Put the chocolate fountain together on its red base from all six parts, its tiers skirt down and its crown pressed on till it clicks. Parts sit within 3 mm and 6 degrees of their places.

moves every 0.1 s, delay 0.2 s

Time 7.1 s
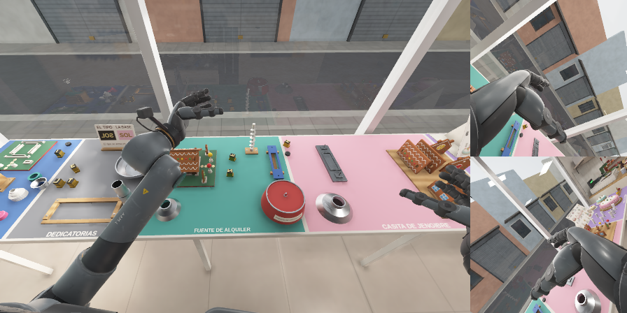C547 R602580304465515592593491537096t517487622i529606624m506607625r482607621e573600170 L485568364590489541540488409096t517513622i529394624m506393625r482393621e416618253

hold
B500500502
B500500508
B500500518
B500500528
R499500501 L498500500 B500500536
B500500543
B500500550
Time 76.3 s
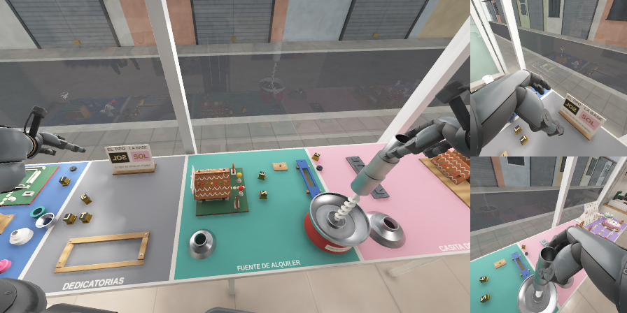C547 R593573324471589534578501563030t517522623i526569625m506569624r486543556e630565221 L370601355521581555593500464080t517502624i528405625m506405624r487460567e383521240

R500506499499500499500
R499511499499500499500
R499517500
R500522500
R501526500
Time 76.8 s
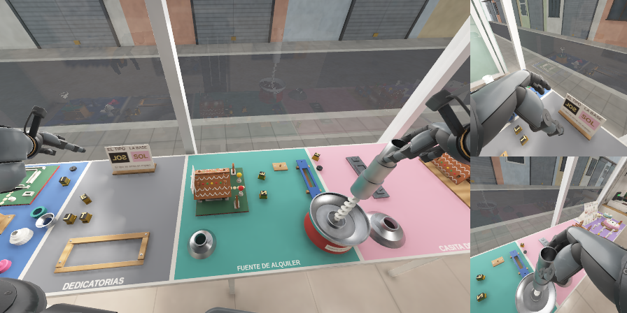C547 R593578324473591533578500563030t517522623i526569625m506569624r486543556e630565221 L370601355521581555593500464080t517502624i528405625m506405624r487460567e383521240

R500530499
R500533499
R500535499
R500537499e494514492
R499537500
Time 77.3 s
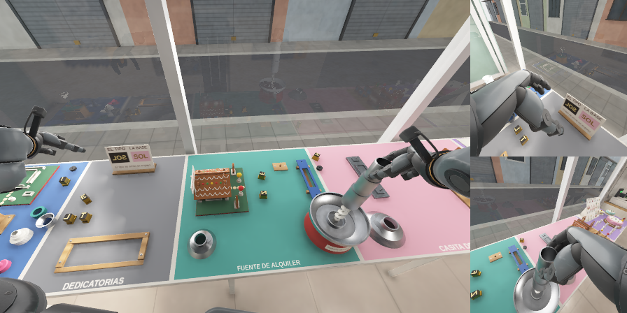C547 R593594324473591533578500563030t517522623i526569625m506569624r486543556e629571216 L370601355521581555593500464080t517502624i528405625m506405624r487460567e383521240

R499536500
R500534499
R500525499t505528491
R500515499
R500506499
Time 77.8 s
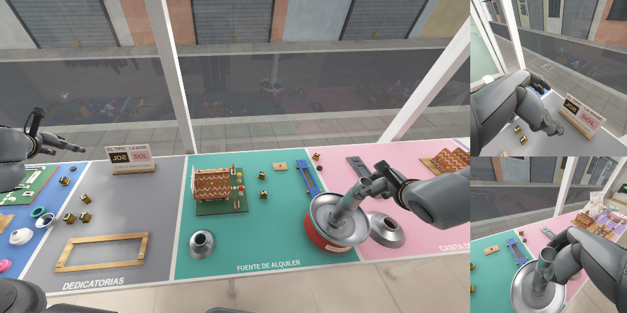C547 R593614324473591533578500563030t517522623i526569625m506569624r486543556e627576212 L370601355521581555593500464080t517502624i528405625m506405624r487460567e383521240

hold
R500499500
hold
hold
hold
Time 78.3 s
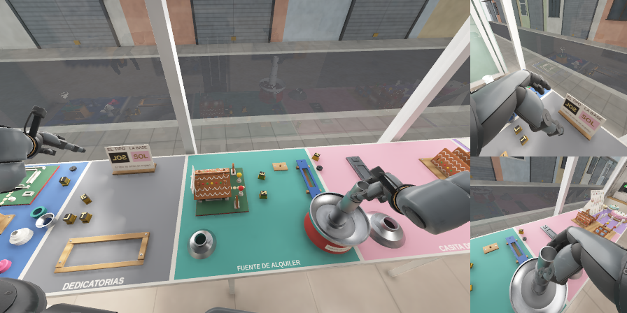C547 R593616324473591533578500563030t518523623i526570625m506568624r486543556e626577212 L370601355521581555593500464080t517502624i528405625m506405624r487460567e383521240

hold
Rt502527492m500488496
R500500499
hold
R501502499501500499500
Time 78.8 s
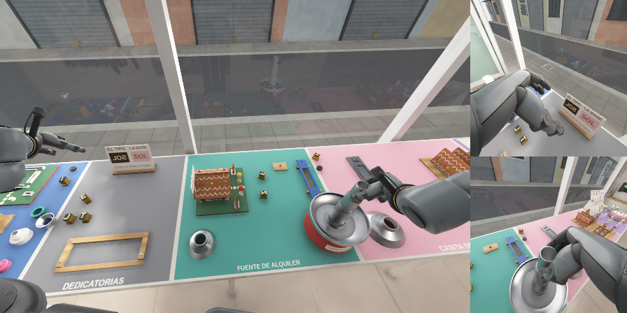C547 R593616324473591533578500563030t518522623i526569625m506569624r486543556e626577212 L370601355521581555593500464080t517502624i528405625m506405624r487460567e383521240

R501503499
R500505499
R500507500501500500500
R500509500
R500510499
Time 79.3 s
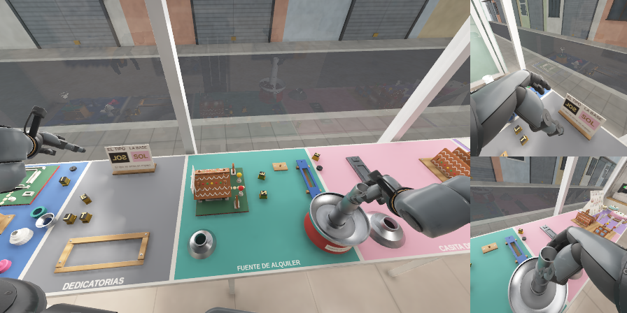C547 R593619324474590534578499563030t517523623i526569625m506569625r486543556e626578211 L370601355521581555593500464080t517502624i528405625m506405624r487460567e383521240

R500509499
R500506500
R500504500
hold
hold
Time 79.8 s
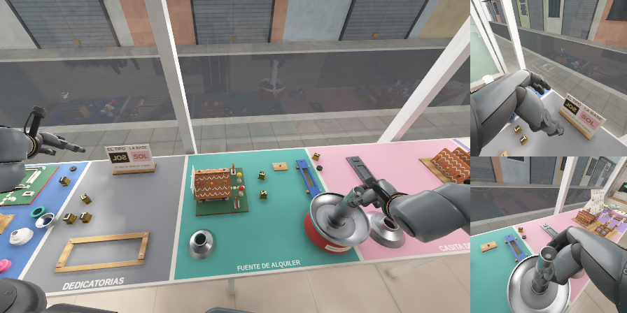C547 R593623324474590535578498563030t517522623i526569625m506569625r486543556e625579211 L370601355521581555593500464080t517502624i528405625m506405624r487460567e383521240

hold
R500503500t501521494i499488497m500491497
Rt500507499i500496499m500497499
Rt500499500i500501500m500501500
Rt500499500i500501500m500501500
Rt500499500i500502500m500502500
Rt500498500i500502500m500502500
Rt500495500i500505500m500506500r500499502
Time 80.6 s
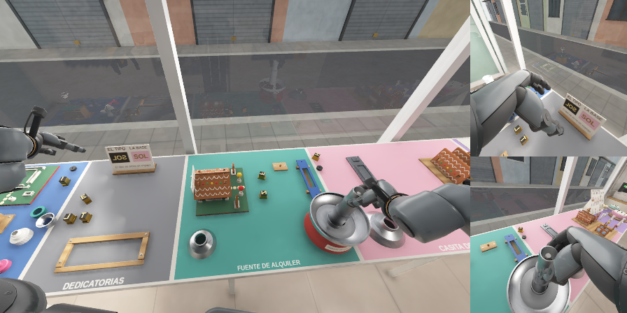C547 R593624324474590534578498563034t517520624i526571625m506570625r486543556e625580210 L370601355521581555593500464080t517502624i528405625m506405624r487460567e383521240

Rt500491500i501510500m500510500r500499505
Rt500490500i501510500m500511500r500498506
Rt500494500r500498506
Rr500499505
Rr500500504
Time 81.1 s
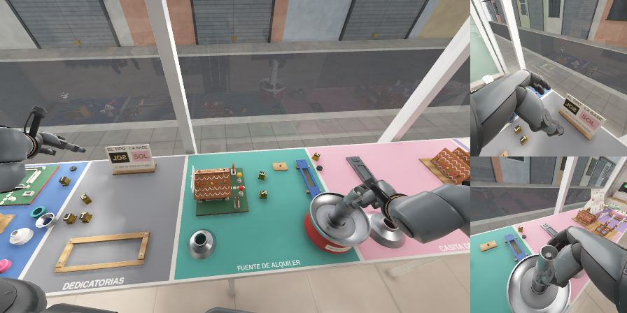C547 R593624324474590534578498563052t517512624i527581625m506580625r487541561e625580210 L370601355521581555593500464080t517502624i528405625m506405624r487460567e383521240

hold
R500497499
R501494498e500499497
R503488495e500496494
R506483492e500492490
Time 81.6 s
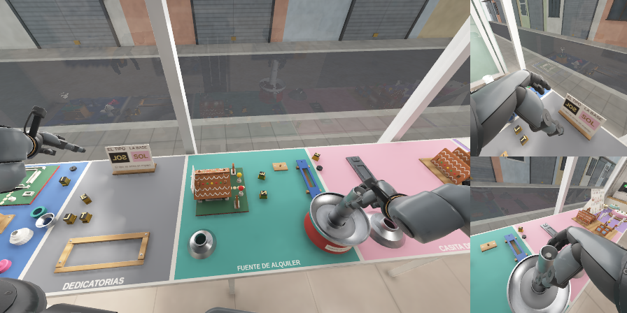C547 R593623324474590534578498563058t517509624i527583625m506584625r487540566e625579210 L370601355521581555593500464080t517502624i528405625m506405624r487460567e383521240

R510479488e500488483
R513478484e497488478
R515478481e494491474
R515481481e491496475
R511486486e493498481
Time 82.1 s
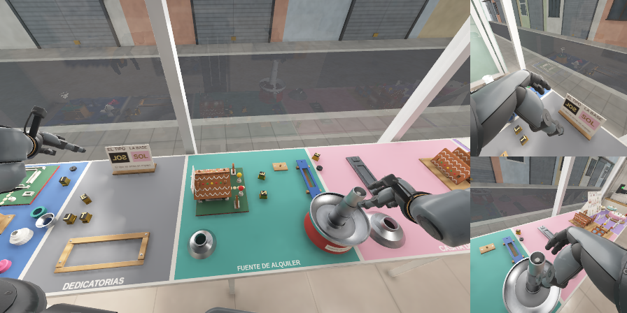C547 R598614319474590534578498563058t517509624i527583625m506584625r487540566e625575203 L370601355521581555593500464080t517502624i528405625m506405624r487460567e383521240

R507492492
R503497497
hold
R500500500
hold
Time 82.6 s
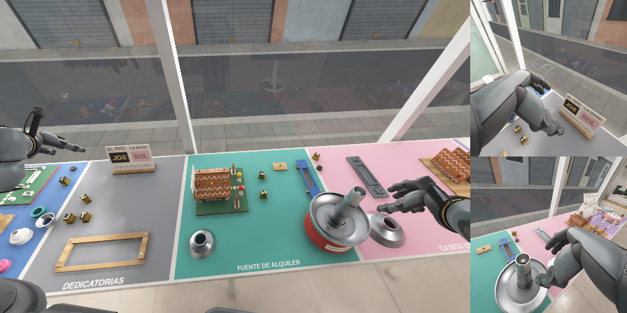C547 R603608312474590535578498563058t517509624i527583625m506584625r487540566e622573195 L370600355521581555593500464080t517502624i528405625m506405624r487460567e383521240

hold
Rt499498500i500504500m500496498
Rt499491501i501511501m500482490
Rt500484500i502517500m500464470
Rt500482498i501516498m500467461
Rt501487498i501510498m500482464
Rt500493498m500495480
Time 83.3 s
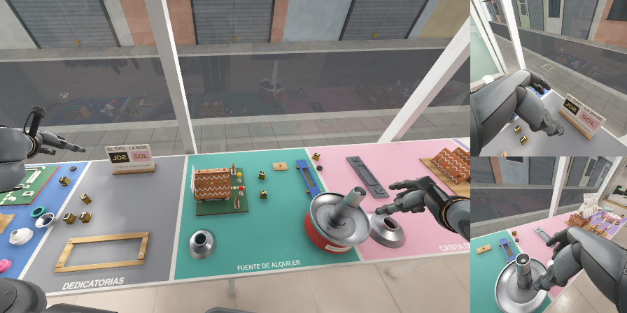C547 R603608312474590534578498563063t517497624i528599625m506554604r487540566e622573194 L370600355521581555593500464080t517502624i528405625m506405624r487460567e383521240

hold
Rm500500497
hold
R502502500t500511502i500495502
R506506501500501500500i499490502
R513514501501504501500t500509501i499489501
